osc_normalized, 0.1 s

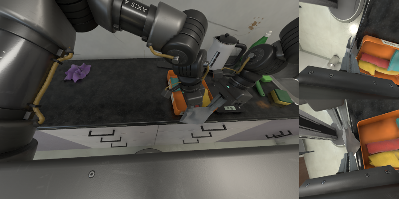R 317 -281 153, -18 29 -94, 98 3 -18, 4. L 316 -187 150, -18 -28 -94, 98 -3 -18, 5. Base. Head -3 56. Camera 120 -4 522, 56 -3 -83, -5 -100 0

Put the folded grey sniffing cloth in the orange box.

[0.044, -0.002, -0.039, 0.001, 0.010, 0.000, 0.92, 0.044, 0.002, -0.035, 0.000, 0.008, -0.001, 1.00, 0.000, 0.000, 0.000, 0.000, 0.000]
